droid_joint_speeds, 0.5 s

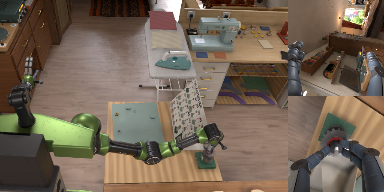R joints 78 55 65 16 -83 158, 253 -910 894, 0 0 -100, -60 80 0, 20, tips 0 -20 146, 12 16 147, -12 18 147. L joints 0 18 138 0 -87 0, 642 220 1121, 95 0 32, 32 0 -95, 126, tips 0 75 145, 12 -74 147, -12 -74 147. Torso joints 422. Base. Camera -622 -440 2203, 70 -3 -71, 3 -100 7

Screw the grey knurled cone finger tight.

[0.08, 0.39, -0.81, 0.62, -0.52, -1.53, 0.86, 0.000, 0.008, 0.000, 0.000, -0.004, 0.000, 0.000, -0.009, 0.000, 0.00, 0.00, 0.00, 0.00, 0.00, 0.00, 0.00, 0.000, 0.000, 0.000, 0.000, 0.000, 0.000, 0.000, 0.000, 0.000, 0.000, 0.000, 0.000, 0.000]
